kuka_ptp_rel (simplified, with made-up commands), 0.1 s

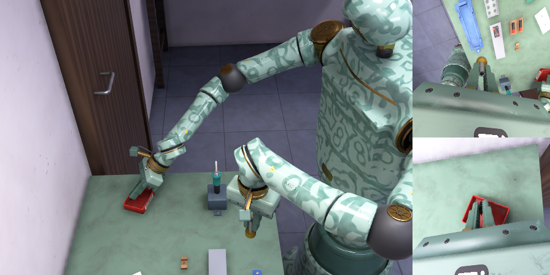R joints 71 22 -93 53 -148 40 -127, 703 -207 843, 67 3 -74, -5 -100 -9, 8. L joints 108 42 -99 107 131 -104 141, 456 182 1071, 0 0 -100, 69 -72 0, 11. Torso joints 363. Base. Camera 714 791 1932, -19 -72 -67, -96 28 -4

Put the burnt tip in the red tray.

R: PTP_REL {A1 -0.34, A2 -0.50, A3 0.03, A4 -0.96, A5 0.22, A6 -0.58, A7 -0.10}
R: GRIP(25.9)
L: GRIP(0.0)
